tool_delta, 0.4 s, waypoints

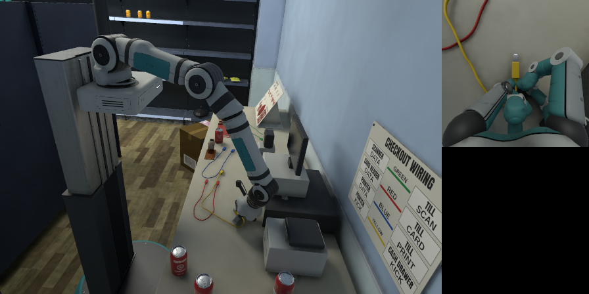R 119 757 835, -24 88 40, 88 37 -30, 29, tips 0 30 99, 25 -8 108, 6 5 133, 17 -24 66, -6 -4 133. Base. Camera 760, 2 46 89, 100 -5 0

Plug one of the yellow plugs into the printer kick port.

R503495490501500501497t500502491i500500500m490495493r499502513l510506492 B500500500
